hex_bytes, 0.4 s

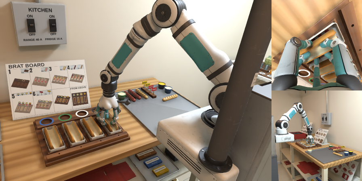R -91 633 911, 0 100 0, -85 0 -53, 50, tips 0 -33 146, 28 -9 145, 20 26 146, -19 26 146, -28 -9 145. Base. Camera 688, 4 44 90, 100 -9 0

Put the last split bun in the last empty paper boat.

800800800800800800A968007D480481D7F180280D81A7FF7F381A8007E27F2802800800800
